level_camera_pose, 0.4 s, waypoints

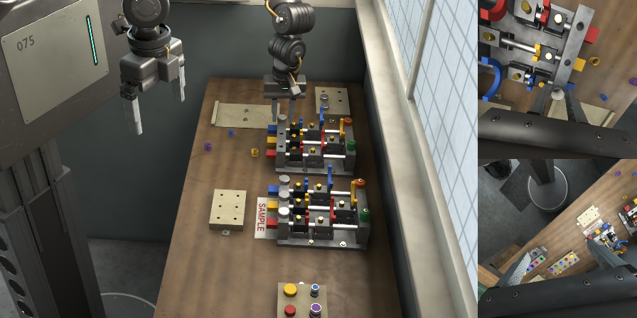R -143 559 824, 0 100 0, 53 0 85, 110. L 120 879 1266, 0 100 0, -100 0 0, 33. Base. Camera 964, 0 63 78, 100 0 0
R464640456500600500553500585110 L530720567500600500400500500033 B500500500

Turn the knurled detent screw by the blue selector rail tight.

L530720567500600500440500420033
